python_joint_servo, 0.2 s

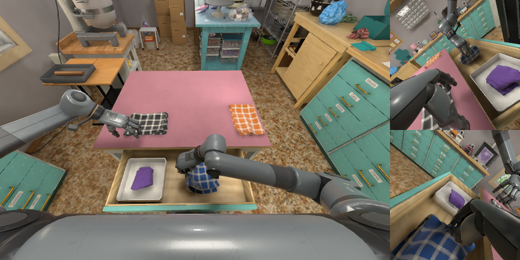R joints 23 43 -65 131 47 -58 -13, 320 38 105, 0 2 -100, -1 100 2, 0, tips 18 45 120, 25 60 125, 6 60 124, -13 53 121. L joints 25 82 -46 86 -51 69 82, 465 321 182, -1 -6 -100, -1 100 -6, 82, tips 17 2 124, 28 -96 125, 6 -96 125, -17 -96 121. Torso joints 635. Base. Head 0 54. Camera 123 0 696, 58 0 -81, 0 -100 0
right.servo_j([0.407, 0.753, -1.132, 2.281, 0.813, -1.021, -0.229])
right.gripper.move(0.000)
right.move_thumb(0.018, 0.045, 0.120)
right.move_index(0.025, 0.060, 0.125)
right.move_middle(0.006, 0.060, 0.124)
right.move_ring(-0.013, 0.053, 0.121)
left.servo_j([0.444, 1.439, -0.799, 1.503, -0.886, 1.198, 1.438])
left.gripper.move(0.082)
left.move_thumb(0.017, 0.002, 0.124)
left.move_index(0.028, -0.096, 0.125)
left.move_middle(0.006, -0.096, 0.125)
left.move_ring(-0.017, -0.096, 0.121)
torso.move(0.635)
base.move(0.000, 0.000, 0.000)
head.move(-0.001, 0.949)

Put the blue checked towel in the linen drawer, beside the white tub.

right.servo_j([0.424, 0.703, -1.161, 2.241, 0.778, -1.046, -0.205])
right.move_thumb(0.022, 0.068, 0.108)
right.move_index(0.023, 0.039, 0.116)
right.move_middle(0.006, 0.050, 0.120)
right.move_ring(-0.013, 0.054, 0.121)
left.move_thumb(0.017, 0.003, 0.124)
left.move_index(0.028, -0.097, 0.125)
left.move_middle(0.006, -0.096, 0.124)
head.move(-0.001, 0.946)
